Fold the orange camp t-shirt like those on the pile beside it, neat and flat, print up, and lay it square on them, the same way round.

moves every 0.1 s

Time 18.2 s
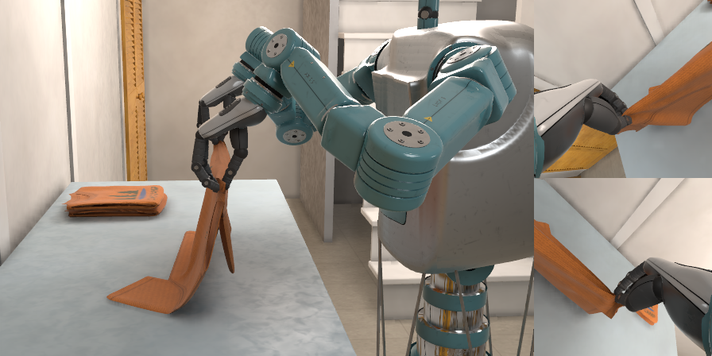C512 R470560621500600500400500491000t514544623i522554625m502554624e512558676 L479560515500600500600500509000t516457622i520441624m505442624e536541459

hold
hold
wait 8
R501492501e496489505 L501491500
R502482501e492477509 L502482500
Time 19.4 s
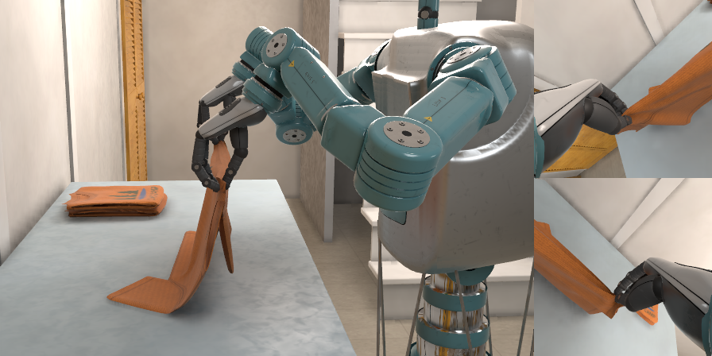C512 R470559621500600500400500491000t514544623i522554625m502554624e512557677 L479559515500600500600500509000t516457622i520441624m505442624e536540459

R504475501e490469511 L504476501
R506473500e491466511 L505473501e494481499
R507472501e492464511 L507471501e496472496
R509470501e493463510 L509470500e499468495
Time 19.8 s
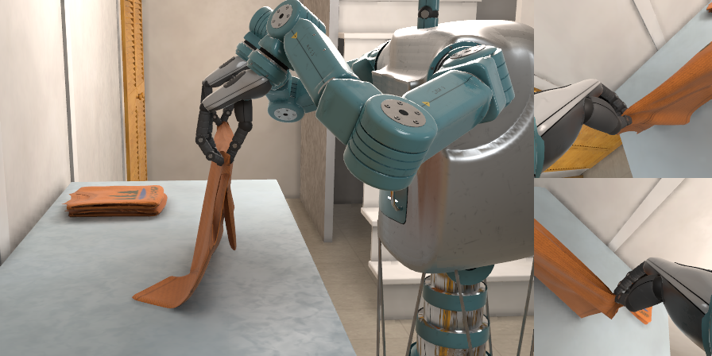C512 R472548622500600501400500491000t514544623i522554625m502554624e508543681 L481548516500600500600500509000t516457622i520441624m505442624e534532458

R511470501e495463509 L511470501e501467495
R513469501e498463509 L513469501e503467495
R515470502e500464508 L515470501e506468496
R517472502e502466508 L517472501e508469496
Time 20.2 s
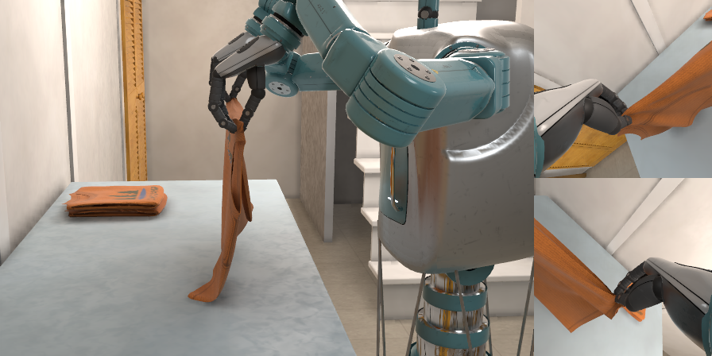C512 R477535622500600500400500491000t514544623i522554625m502554624e507527685 L486535516500600500600500509000t516457622i520441624m505443624e535519457

R518475502e504468507 L518475502e510471496
R519477502e505471506 L519477502e511473497
R520479502e506474506 L520479502e511476497
R522482502e507476506 L522482502e509482498
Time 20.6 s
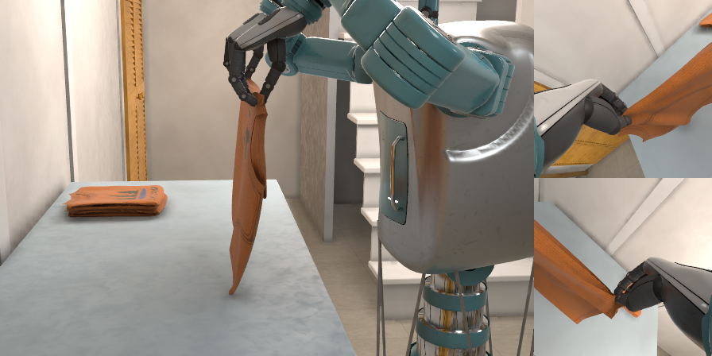C512 R485526623500600500400500491000t514544623i522554625m502554624e509515687 L494525517500600500600500509000t516457622i520441624m505443624e539507455

R523484502e509476506 L524484502e512482498
R525486502e511474508 L525486502e513482498
R527488502e516473510 L527488503e515483497
R528489503e518474510 L527490503e514485498
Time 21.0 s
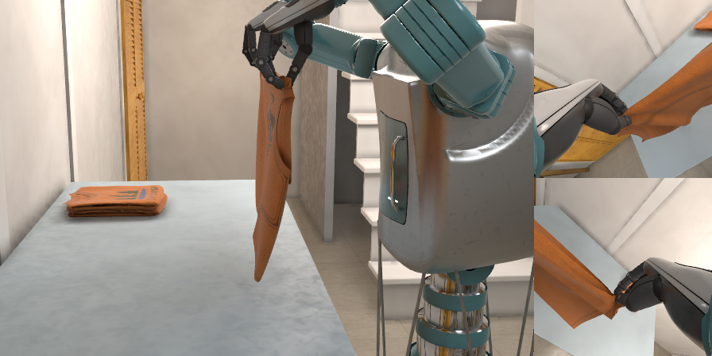C512 R496520624500600500400500491000t514544623i522554625m502554624e514504691 L505520518500600500600500509000t516457622i520441624m505443624e545500454

R527491503e517478509 L527491502
R525493503e516481507 L525493502
R522495502e516483507 L523495502
R519496502e514486506 L519496502
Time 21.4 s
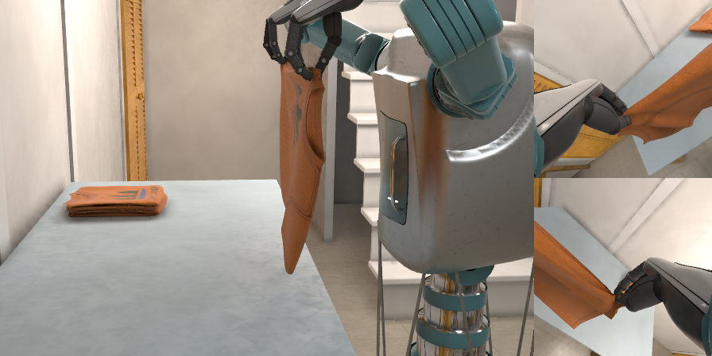C512 R506517625500600500400500492000t514544623i522554625m502554624e521496694 L516517519500600500600500509000t516457622i520441624m505443624e549496454

R512498501e509492503 L511498501e507494499
hold
L500500500
hold
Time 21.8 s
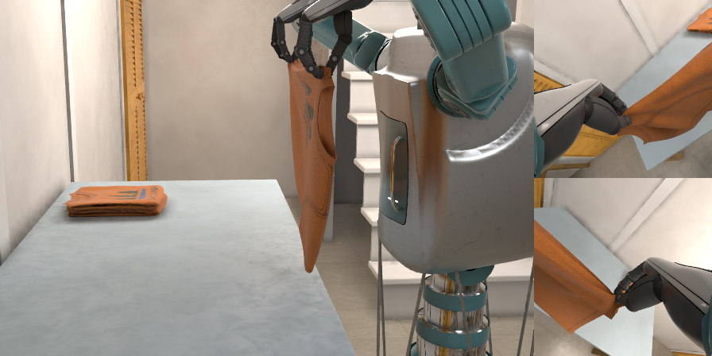C512 R509516625500600500400500492000t514544623i522554625m502554624e523494695 L519516519500600500600500509000t516457622i520441624m505443624e551495453

hold
hold
hold
hold
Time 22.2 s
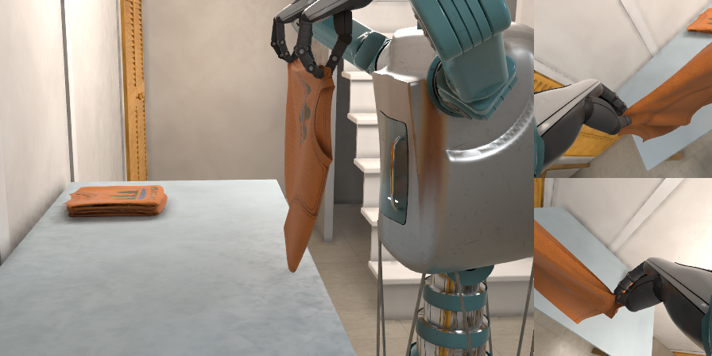C512 R509516625500600500400500491000t514544623i522554625m502554624e523494695 L519516519500600500600500509000t516457622i520441624m505443624e551495453

hold
hold
hold
hold
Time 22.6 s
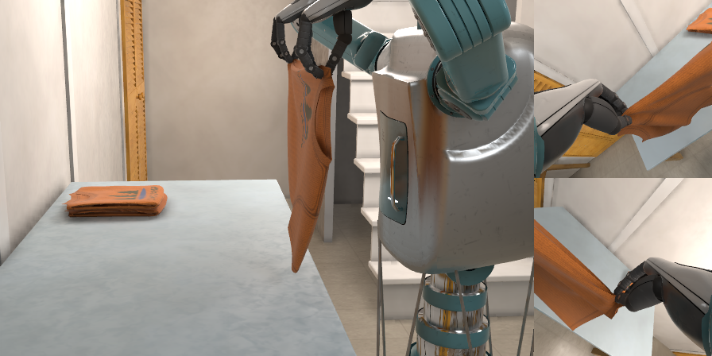C512 R509516625500600500400500491000t514544623i522554625m502554624e523494695 L519516519500600500600500509000t516457622i520441624m505443624e551495453

hold
hold
hold
hold
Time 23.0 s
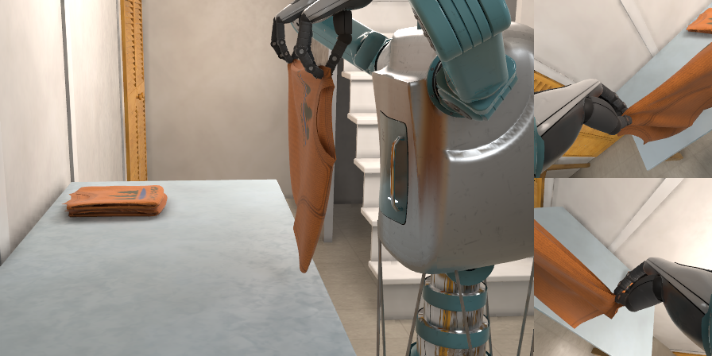C512 R509516625500600500400500491000t514544623i522554625m502554624e523494695 L519516519500600500600500509000t516457622i520441624m505443624e551495453

hold
hold
hold
hold
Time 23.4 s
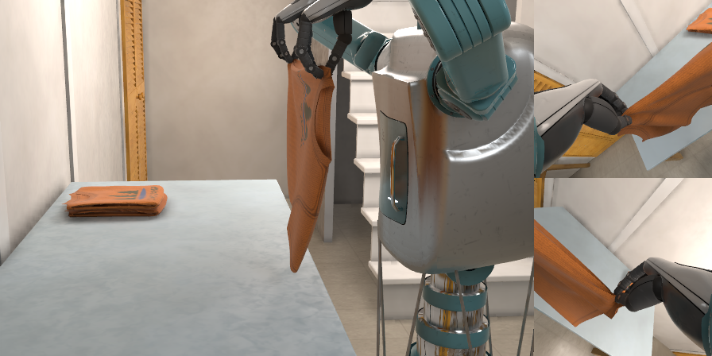C512 R509516625500600500400500491000t514544623i522554625m502554624e523494695 L519516519500600500600500509000t516457622i520441624m505443624e551495453

hold
hold
hold
hold
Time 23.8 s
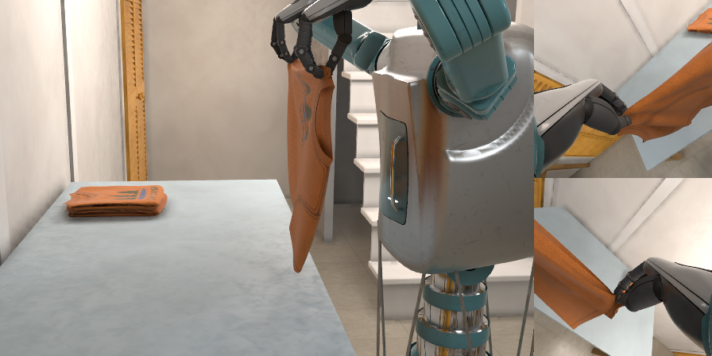C512 R509516625500600500400500491000t514544623i522554625m502554624e523494695 L519516519500600500600500509000t516457622i520441624m505443624e551495453

hold
hold
hold
hold
hold
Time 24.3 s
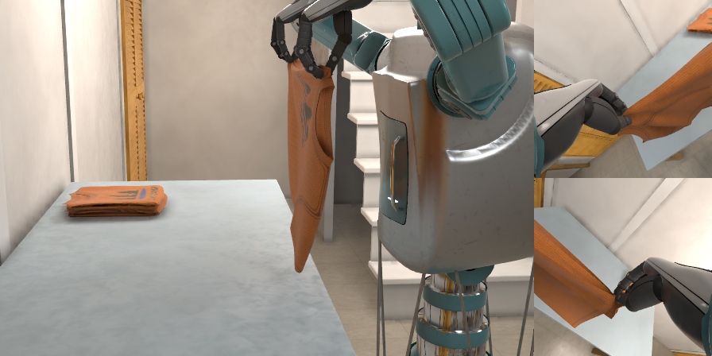C512 R509516625500600500400500491000t514544623i522554625m502554624e523494695 L519516519500600500600500509000t516457622i520441624m505443624e551495453

hold
hold
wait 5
R498505500500500497500 L498505500500500497500
R496509500501500493500e500503502 L496510499501500493500
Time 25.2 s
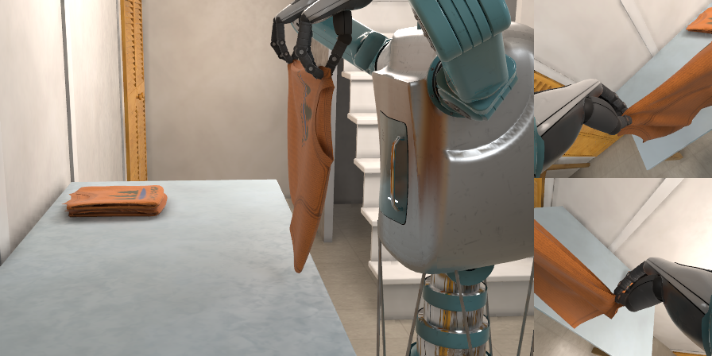C512 R509517625502600500400502491000t514544623i522554625m502554624e523494695 L518517519502600500600498509000t516457622i520441624m505443624e550495453

R493513499501500490500e502501502 L493513499501500490500
R492514499501500489500e502501502 L492514499501500489500
R492516499501500489500e501502503 L492516499501500489500
R490517500500500490500 L491517499501500490500
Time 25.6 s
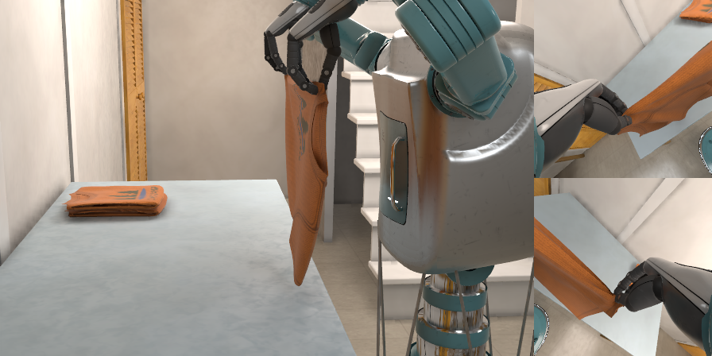C512 R507523625517598502402517491000t514544623i522554625m502554624e523495695 L516523519517599501598483509000t516457622i520442624m505443624e547498454

R489518499500500493500 L489518499501500493500i500526488
R488519499501500495500 L488519499500500495500t505465479
R488520499501500496500 L487520499500500496500m500512494
R487520499500500497500 L487521499500500497500i500526487
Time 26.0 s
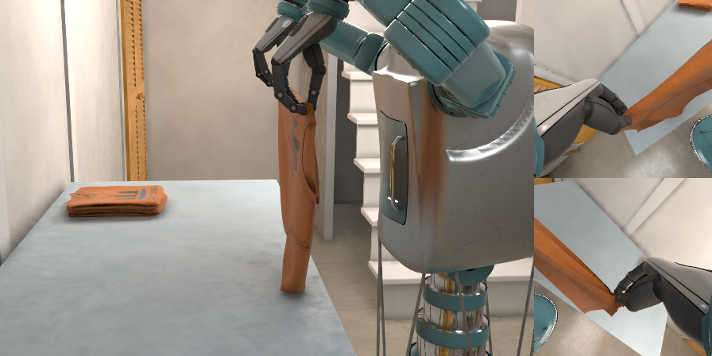C512 R502531624526596503404526492000t514544622i522554625m502554624e521499695 L511531518526597502596474509000t515457623i520442625m505443624e544502454

R485521499500500498500 L485521498500500498500
R484522498500500498500 L484521498501500498500
R483522498500500498500 L483522498501500498500
R481522498500500498500 L482523498500500498500t505464478
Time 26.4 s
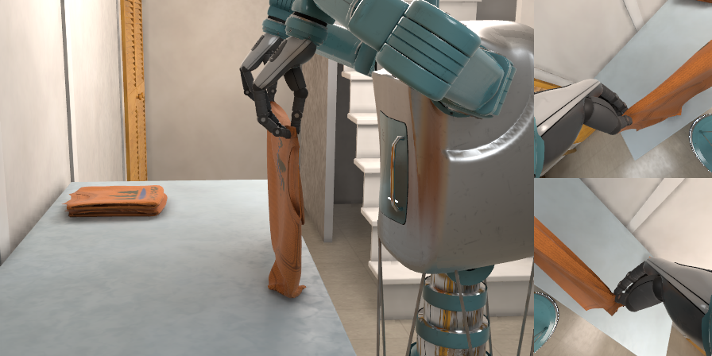C512 R496540624530595503405530492000t514544622i522554625m502554624e518504695 L505540518529596503595470508000t516458623i520442625m504443624e542507454

R480522499 L481522498500500498500
R480522499500500499500 L480522498
R479522498500500499500 L479522498500500499500
R478521497500500499500 L478521498500500499500
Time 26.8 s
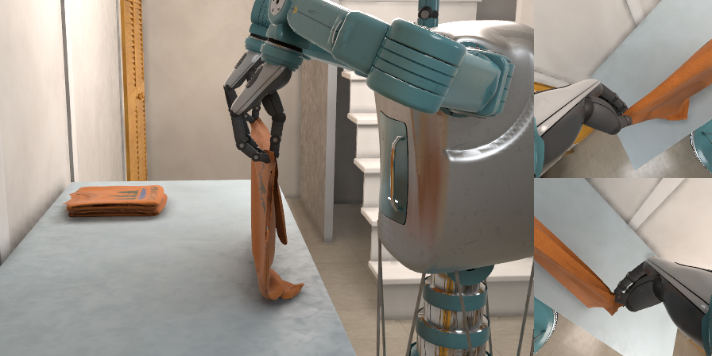C512 R487549623532595503406532492000t514544622i522554625m502554624e515509693 L497549517532595503594468508000t516457623i520442625m504443624e539511455

R478521498500500499500e493507494 L477521498500500499500
R478520498e493509495 L478520498e493506504
R478519498500500500500e492511494 L478519498500500500500e492506505
R478518498 L478518498500500500500e491505506
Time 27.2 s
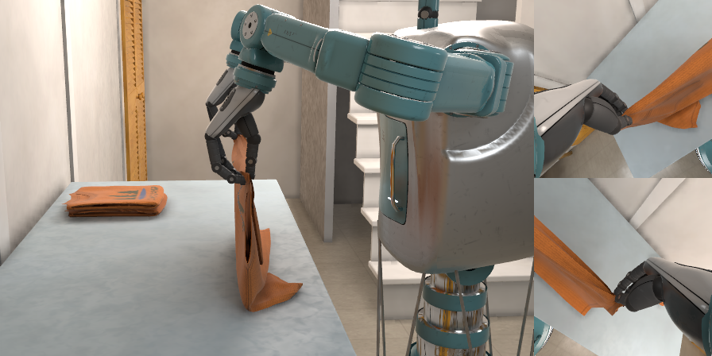C512 R478558622534594503406534492000t514544622i522554625m502554624e512513690 L487557516533594503594466508000t516457623i520442625m504443624e535514457

R478518499 L478518498
R479516498500500500500 L479516498
R480515498 L481515498
R481514498 L481513498500500500500
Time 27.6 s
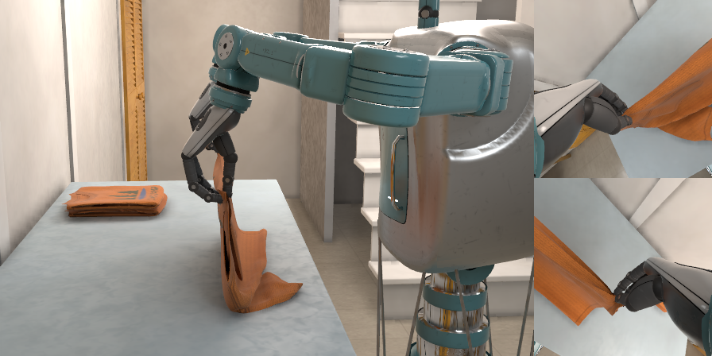C512 R469565621534594504406534492000t514544622i522554625m502554624e509516687 L478564515534594503594466508000t516457623i520442625m504443624e531517459

R483512499 L483512498
R486510499 L486510499
R492505499 L492506499
hold
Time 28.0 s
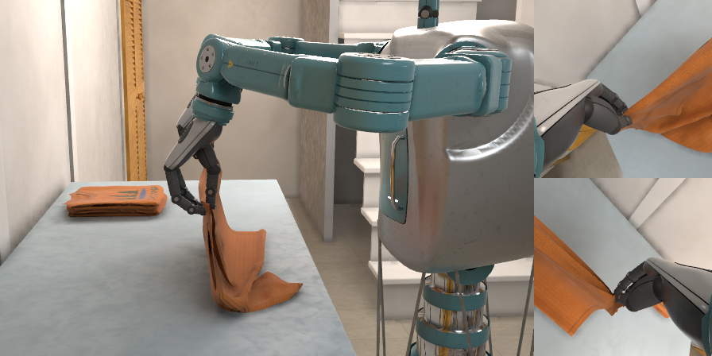C512 R463569621534594504406534492000t514544622i522554625m502554624e507518685 L472569515534594503593466508000t516457623i520442625m504443624e529519461

R500500500
hold
hold
hold
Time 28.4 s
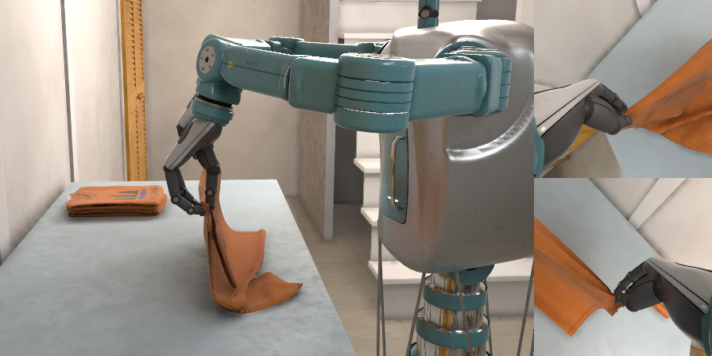C512 R463569621534594503406534492000t514544622i522554625m502554624e507518685 L472569515534594503594466508000t516457623i520442625m504443624e529519461

hold
hold
hold
hold
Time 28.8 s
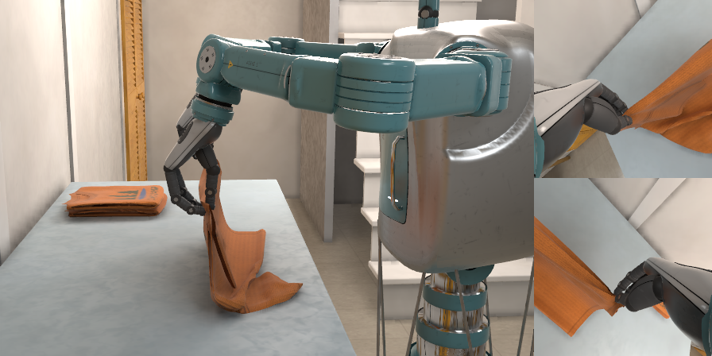C512 R463569621534594503406534492000t514544622i522554625m502554624e507518685 L472569515534594503594466508000t516457623i520442625m504443624e529519461

hold
hold
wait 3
R496498500 L496499500
R492497499 L492497499
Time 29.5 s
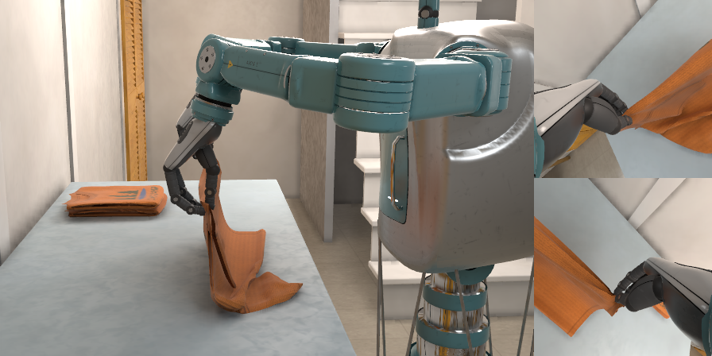C512 R463569621534594503406534492000t514544622i522554625m502554624e507518685 L472568515534594503594466508000t516457623i520442625m504443624e528519461

R489496499 L488496499
R487496499 L487496499500500501500
R485495499500500501500 L486495499
R484495498 L485495498500500501500
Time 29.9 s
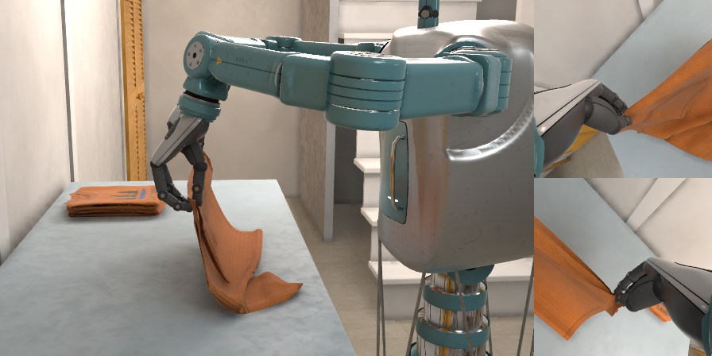C512 R457567620534594503406534492000t514544622i522554625m502554624e505518682 L467567514533594503594467508000t516457623i520442625m504443624e526518464

R484495498500500501500 L484495498500500501500
R484495499500500501500 L483495498
R484495499 L483494499500500502500
R484495499500500501500 L484495499
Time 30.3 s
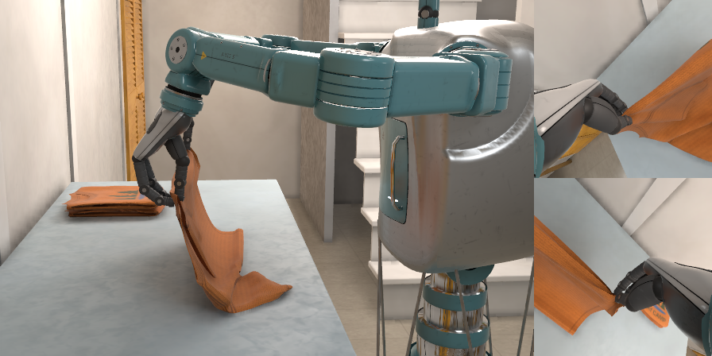C512 R450565620533594503406533492000t514544622i522554625m502554624e502517678 L460565514532595503594468508000t516457623i520442625m504443624e523518467

R485495498500500502500 L486495498
R487495498 L487496498
R489496499 L488496499500500501500
R491497500 L490497499
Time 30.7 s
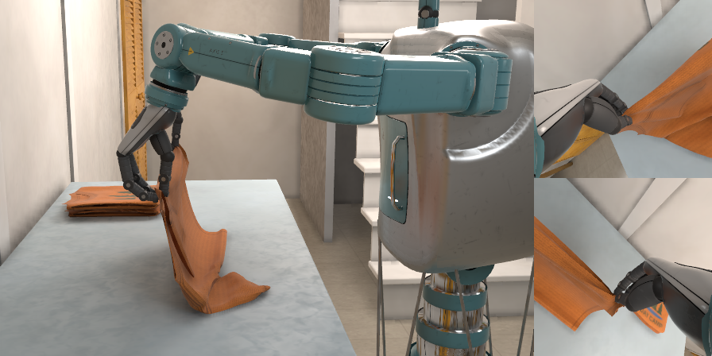C512 R445563619531595503405531492000t514544622i522554625m502554624e500516675 L454563513531595503595469508000t516457623i520442625m504443624e520517470

R494498500
L498499500
hold
hold
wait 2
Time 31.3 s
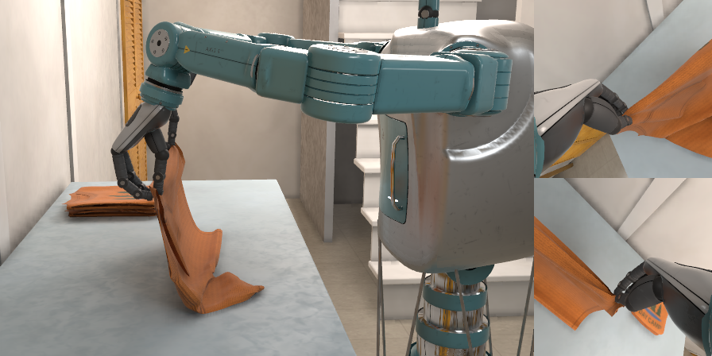C512 R443562619531595503405531492000t514544622i522554625m502554624e500516674 L452562513531595503595469508000t516457623i520442625m504443624e519517471

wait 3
L501500500e501496499
R502500500 L503500500 B502500500
R505500500 L505500500 B504500500
R507500501 L506500501 B506500500
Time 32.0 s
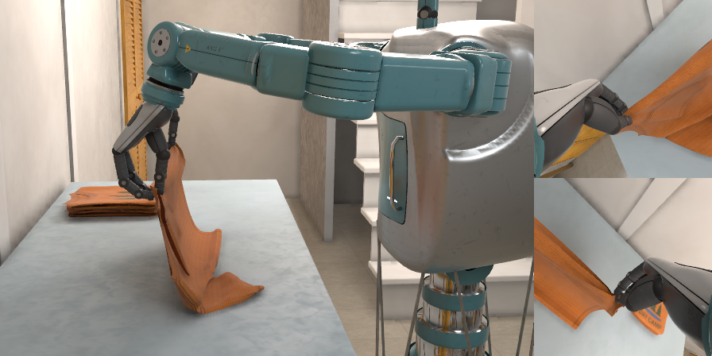C512 R443562619531595503405531492000t514544622i522554624m502554624e499516675 L453562513531595503595469508000t516457623i520442625m504443624e519516470

R509501501e504497507 L508500501 B509500500
R511500502 L511500501 B511500500
R512500501 L513500500 B513500500
R514500501 L515500501 B514500500
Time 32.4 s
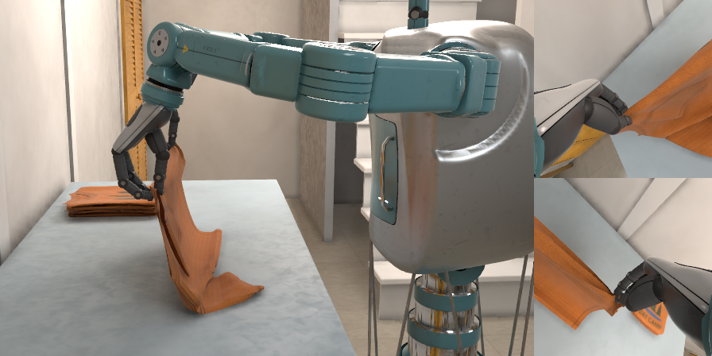C512 R443563619531595503405531492000t514544622i522554624m502554624e497516677 L453562513530595503595469508000t516457623i520442625m504443624e517516467

R515500502 L515500501 B514500500
R516500502 L515500502 B515500500
R516500501 L516500502 B515500500
R515500501 L516500501 B515500500
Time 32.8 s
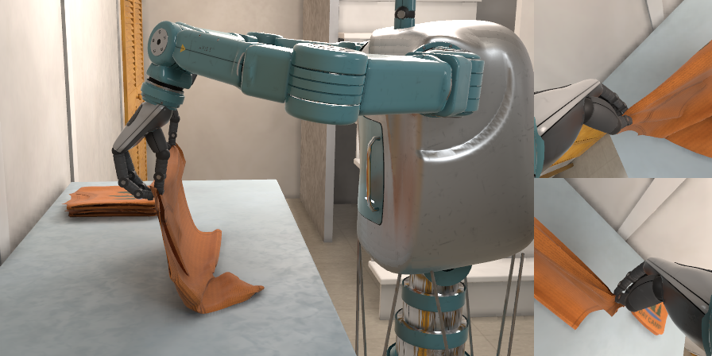C512 R443563619531595503405531492000t514544622i522554625m502554624e492516680 L453562513530595503595470508000t516457623i520442625m504443624e514517463

R515500502 L515500501 B514500500
R514499501 L513500501 B512500500
R512500501 L511500501 B510500500
R510500501 L510500501 B509500500
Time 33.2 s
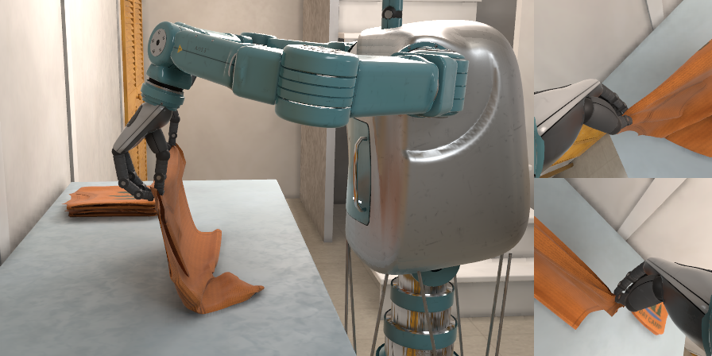C512 R444563619531595503405531492000t514544622i522554625m502554624e489516683 L453562513530595503595469509000t516457623i520442625m504443624e511517460

R507500501 L508500501 B507500500
R504500500 L505500500 B505500500
R503499500
hold
